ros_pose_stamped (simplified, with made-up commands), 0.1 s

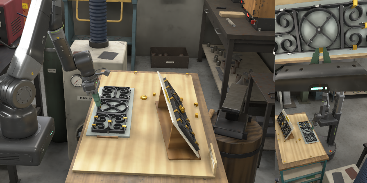R 348 255 46, 27 0 -96, 0 -100 0, 11. Base. Camera 577 -1251 858, -3 90 -44, 100 4 3
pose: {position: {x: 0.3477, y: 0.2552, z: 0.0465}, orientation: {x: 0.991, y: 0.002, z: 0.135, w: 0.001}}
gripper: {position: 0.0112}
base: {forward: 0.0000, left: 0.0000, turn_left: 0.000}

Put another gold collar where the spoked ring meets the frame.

pose: {position: {x: 0.3474, y: 0.2552, z: 0.0451}, orientation: {x: 0.991, y: 0.002, z: 0.134, w: 0.000}}
gripper: {position: 0.0000}
base: {forward: -0.0002, left: 0.0001, turn_left: 0.000}
